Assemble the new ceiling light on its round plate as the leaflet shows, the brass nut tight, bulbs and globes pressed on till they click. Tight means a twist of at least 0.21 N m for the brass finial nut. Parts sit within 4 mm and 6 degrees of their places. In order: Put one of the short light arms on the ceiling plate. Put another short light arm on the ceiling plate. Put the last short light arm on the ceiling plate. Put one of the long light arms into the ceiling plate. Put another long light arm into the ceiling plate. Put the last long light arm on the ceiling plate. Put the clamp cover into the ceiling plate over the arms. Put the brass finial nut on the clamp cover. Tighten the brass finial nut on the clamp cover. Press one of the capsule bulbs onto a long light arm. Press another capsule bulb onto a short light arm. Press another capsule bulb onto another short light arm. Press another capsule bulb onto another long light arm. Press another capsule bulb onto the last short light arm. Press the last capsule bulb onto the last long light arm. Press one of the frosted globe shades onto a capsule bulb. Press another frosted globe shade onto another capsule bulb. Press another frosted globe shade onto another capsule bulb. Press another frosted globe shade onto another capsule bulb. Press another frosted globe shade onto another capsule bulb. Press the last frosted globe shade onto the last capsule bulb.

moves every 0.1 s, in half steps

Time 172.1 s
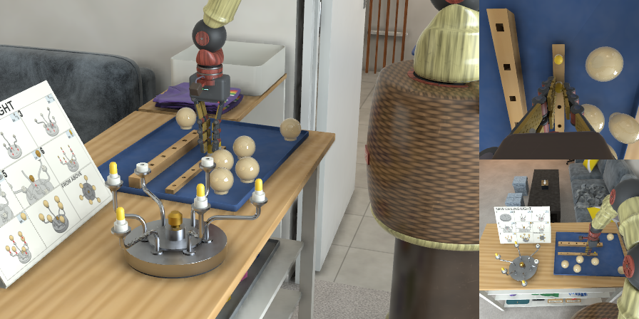C521 R483673723500600500594500467012e535515701

R502494499
R502480499
R503464497
R503442490500496500500
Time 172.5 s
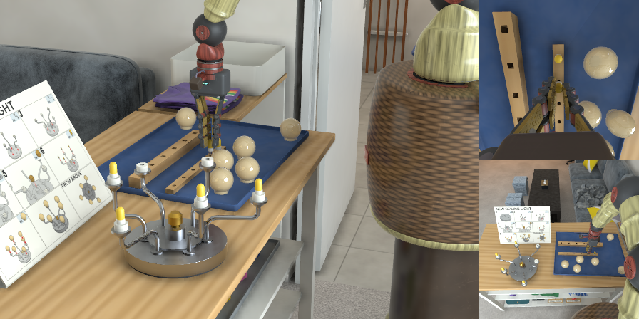C521 R483668723500600500594501467011e536512701

R502426480500494500500
R502412459500490500500
R503406436499486498500
R503410415499484498500
